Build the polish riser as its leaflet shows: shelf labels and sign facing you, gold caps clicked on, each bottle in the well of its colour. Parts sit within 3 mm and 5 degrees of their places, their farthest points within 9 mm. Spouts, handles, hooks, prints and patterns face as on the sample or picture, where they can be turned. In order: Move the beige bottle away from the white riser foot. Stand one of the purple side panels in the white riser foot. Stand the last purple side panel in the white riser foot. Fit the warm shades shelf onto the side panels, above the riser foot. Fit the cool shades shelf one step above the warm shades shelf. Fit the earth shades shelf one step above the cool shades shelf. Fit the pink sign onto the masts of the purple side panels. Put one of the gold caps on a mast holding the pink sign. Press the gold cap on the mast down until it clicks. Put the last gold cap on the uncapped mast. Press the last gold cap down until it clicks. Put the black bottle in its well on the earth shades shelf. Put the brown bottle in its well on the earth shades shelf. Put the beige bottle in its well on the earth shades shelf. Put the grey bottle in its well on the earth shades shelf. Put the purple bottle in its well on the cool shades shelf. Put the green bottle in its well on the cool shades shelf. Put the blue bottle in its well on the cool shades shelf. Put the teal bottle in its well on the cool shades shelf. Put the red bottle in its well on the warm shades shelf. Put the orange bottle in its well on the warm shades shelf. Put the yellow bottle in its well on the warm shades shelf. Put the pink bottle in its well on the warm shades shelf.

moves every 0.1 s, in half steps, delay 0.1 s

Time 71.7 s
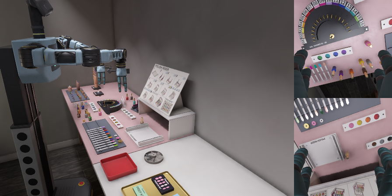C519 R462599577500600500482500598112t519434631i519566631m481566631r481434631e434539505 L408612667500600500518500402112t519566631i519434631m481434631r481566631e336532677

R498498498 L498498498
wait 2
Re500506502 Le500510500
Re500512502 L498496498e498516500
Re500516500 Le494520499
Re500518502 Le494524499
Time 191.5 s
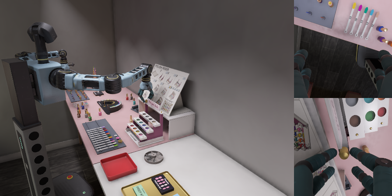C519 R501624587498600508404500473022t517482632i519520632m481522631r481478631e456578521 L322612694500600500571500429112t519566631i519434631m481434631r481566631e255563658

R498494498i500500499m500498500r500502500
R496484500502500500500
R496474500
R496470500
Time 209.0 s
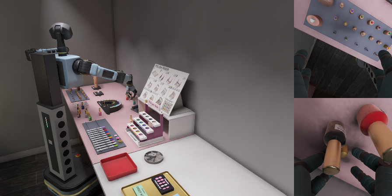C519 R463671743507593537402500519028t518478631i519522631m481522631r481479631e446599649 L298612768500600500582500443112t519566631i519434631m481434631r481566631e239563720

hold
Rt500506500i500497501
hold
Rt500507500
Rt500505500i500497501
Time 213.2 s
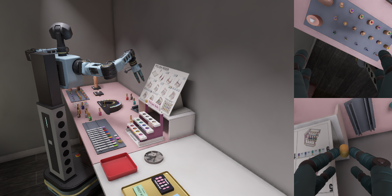C519 R491604641536593509478499598013t517488633i519517634m481522631r481479631e443570569 L299612768500600500582500443112t519566631i519434631m481434631r481566631e239564721

R559474330498546500500
R559474330498546500500
R559474330498546500500e455498468
R557474328498546500500
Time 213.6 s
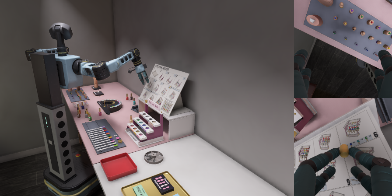C519 R501600614537593499503500600013t517488633i519517634m481522631r481479631e432568560 L299612768500600500582500443112t519566631i519434631m481434631r481566631e239564721

R557476328500548500500
R557478328500548500500
R555482327498548498500
R555488327498548498500e504496502
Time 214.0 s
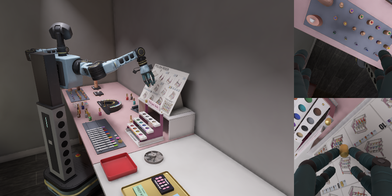C519 R510596586535593490529499596013t517488633i519517634m481521631r481479631e427568556 L299612768500600500582500443112t519566631i519434631m481434631r481566631e239564721

R555498327498548498500e517498510
R555512329498550500500e526500517
R552534333496550500500e537500525
R549558343496550500500
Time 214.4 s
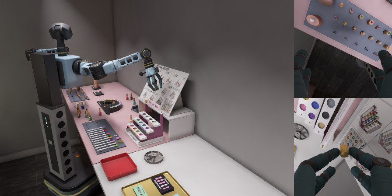C519 R519596559531593482553499585013t517488633i519517634m481521631r481479631e429567558 L299612768500600500582500443112t519566631i519434631m481434631r481566631e239564721

R541586362496546500500
R532602387496542498500
R520596422496532498500
R510576451496522498500
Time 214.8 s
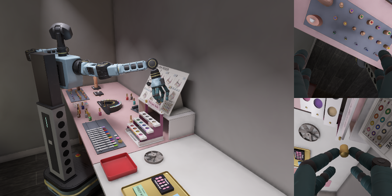C519 R526610538525593474572500569013t517488633i519517634m481522631r481479631e437569563 L299612768500600500582500443112t519566631i519434631m481434631r481566631e239564721

R503546474
hold
R498506496
hold
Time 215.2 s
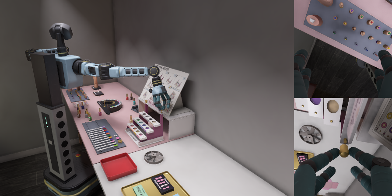C519 R527618533524593471577500564013t517488633i519517634m481521631r481479631e439570565 L299612768500600500582500443112t519566631i519434631m481434631r481566631e239564721

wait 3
R498498502
hold
hold
R498498502
hold
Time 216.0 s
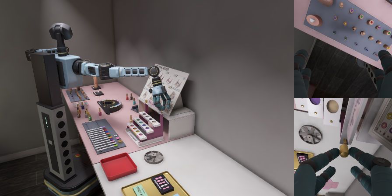C519 R527618533524593471577500564013t517488633i519517634m481521631r481479631e439570565 L299612768500600500582500443112t519566631i519434631m481434631r481566631e239564721

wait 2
R498504500504500497500
R498508502507500495500
R498514502507500495500
R496516502
R496518500
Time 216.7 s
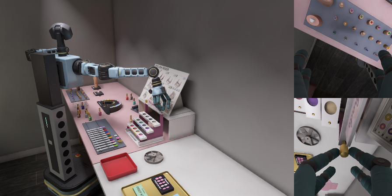C519 R527619534526593473577497564013t517488633i519517634m481521631r481479631e438571564 L299612768500600500582500443112t519566631i519434631m481434631r481566631e239564721

R498516500
R498512500
hold
hold
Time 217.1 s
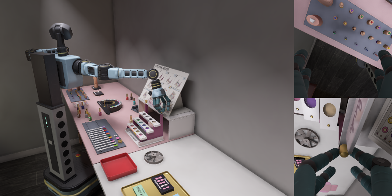C519 R527622534526593474577496564013t517488633i519517634m481521631r481479631e438571564 L299612768500600500582500443112t519566631i519434631m481434631r481566631e239564721

hold
Rt501500499i500498500
Ri500499500
Rt500499500i500501500m500501500r500499500
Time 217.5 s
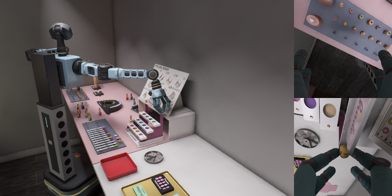C519 R527623534526593474577496564013t518488632i519517634m481521631r481479631e438571564 L299612768500600500582500443112t519566631i519434631m481434631r481566631e239564721

Rt499497500i500504499m500504500r500496500
Rt499495500i500506499m500506500r500494500
Rt500492500i500505499m500503500r500497500
Rt501495499i500502498m500498500r500502500
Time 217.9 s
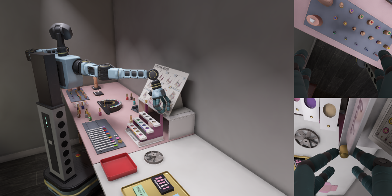C519 R527623534526593474577496564019t517485632i519520633m481524631r481476631e438571564 L299612768500600500582500443112t519566631i519434631m481434631r481566631e239564721

Ri500499499m500494500r500506500
Ri500498499m500494500
R500490502498502502500
R502480502495504505500
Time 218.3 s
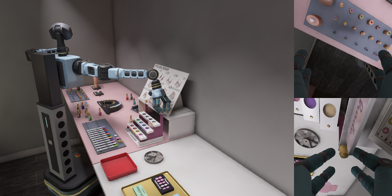C519 R527623534526593474577496564025t518480631i519521632m481521631r481479631e438571564 L299612768500600500582500443112t519566631i519434631m481434631r481566631e239564721

R500472502t500501500
R498472502496502503500
R496478500
hold
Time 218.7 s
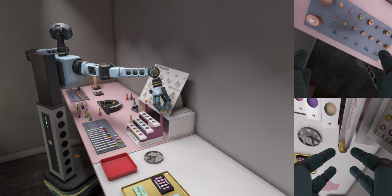C519 R527619534523593472578500563024t518481631i519520632m481520631r481480631e440570565 L299612768500600500582500443112t519566631i519434631m481434631r481566631e239564721

hold
hold
hold
Rt500505500i500494500m500495500r500505500
R498500500
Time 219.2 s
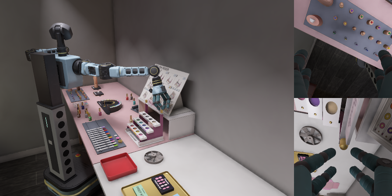C519 R527618534523593471578500563023t518481631i519520631m481519631r481480631e439570565 L299612768500600500582500443112t519566631i519434631m481434631r481566631e239564721

R498502500t500505500i500494500m500495500r500505500
Rt500505500i500494500m500495500r500505500
R498504500t500505500i500494500m500495500r500505500
R498504500t500505500i500494500m500495500r500505500
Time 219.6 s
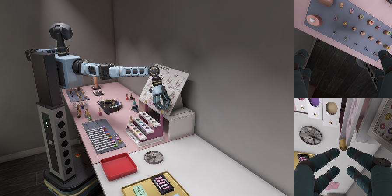C519 R527618534523593471578500563009t518488631i519513632m481513631r481486631e439570565 L299612768500600500582500443112t519566631i519434631m481434631r481566631e239564721

R498506500t500505500i500494500m500495500r500505500
R498506498t500505500i500494500m500495500r500505500
R500510498t500504500m500495500r500505500
R500516496t500501500i500497499m500499500r500501500
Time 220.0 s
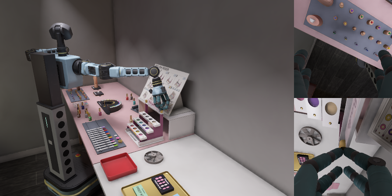C519 R527619534523593471578500563000t518493631i519508632m481508631r481492631e439570565 L299612768500600500582500443112t519566631i519434631m481434631r481566631e239564721

R500520496t500516491i500474484m500477486r500523486
R501524494t501530478i500457462m500459464r500540465
R503524492t501532475i500454456m500458459r500541460
R505526491t501529479i500457463m500462467r500537468
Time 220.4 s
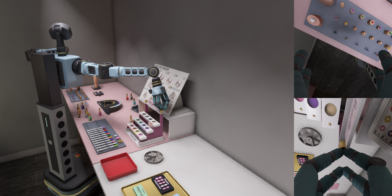C519 R527620535524593471578499563000t518494631i519508632m481505630r481495630e440570566 L298613768500600500582500443112t519566631i519434631m481434631r481566631e239564721

Rt501525483i500460469m500466473r500533474
R505522491t501522486i500464475m500471478r500529479
R503516490t501519490i500469481m500475484r500524485
R503508492t501515492i500475486m500480488r500519489
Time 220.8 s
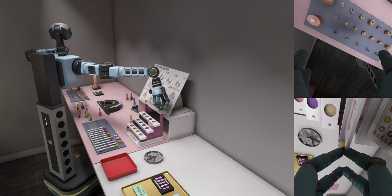C519 R527620535524593472578499563000t518494630i519508632m481505630r481495630e440571566 L298613769500600499582500443112t519566631i519434631m481434631r481566631e239564721

R501500492t501511495i500480490m500486492r500513493
R501494494t501507497i500487494m500492496r500507496
R498494496t500505498i500489495m500494497r500505497
hold
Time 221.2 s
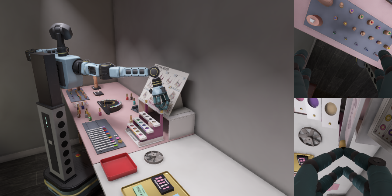C519 R527619534523593471578500563000t519494630i519508631m481505630r481494630e440570566 L299612768500600500582500443112t519566631i519434631m481434631r481566631e239564721

Ri500490496
Rm500494497r500506498
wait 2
R498498500t500503499i500492497m500496498r500505498
R500500500t500495500i500501499m500504500r500497500
R500502500t500487501i500511500m500513501r500488501
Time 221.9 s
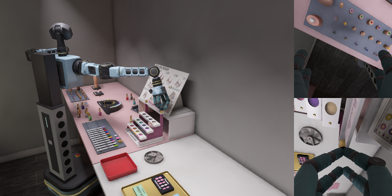C519 R527619534523593471578500563000t518494630i519507631m481506630r481493630e439570565 L299612768500600500582500443112t519566631i519434631m481434631r481566631e239564721

R498504500t500485501i500514500m500515501r500486501
R498508500
R498512500i500507500
R498516500r500497500
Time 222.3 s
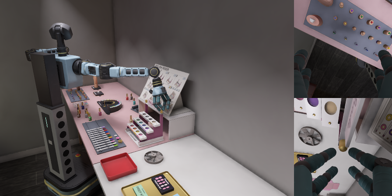C519 R527620534523593471578500563022t518480631i519518631m481519631r481481631e440570565 L299612768500600500582500443112t519566631i519434631m481434631r481566631e239564721

R498520500
hold
R498508500
hold
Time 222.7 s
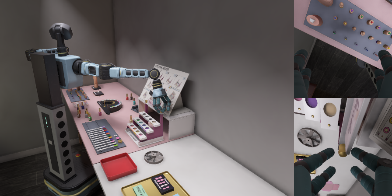C519 R527623534523593471578500563027t518478631i519521631m481522631r481479631e440571565 L299612768500600500582500443112t519566631i519434631m481434631r481566631e239564721

hold
hold
Rt500507500i500497501
hold
Rt500507500i500496501
